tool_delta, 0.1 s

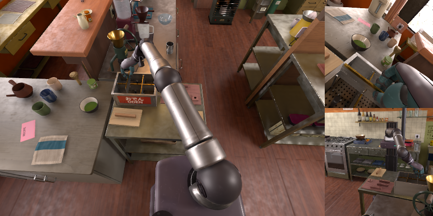R -209 697 663, -8 100 -5, -100 -8 -5, 0, tips 16 43 123, 21 56 123, 3 55 124, -10 40 66, -22 39 60. Camera 850, 0 85 53, 100 0 0

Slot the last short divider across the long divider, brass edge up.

R499499503500502500501t501515493i500494498m501496498r500500500l500500500
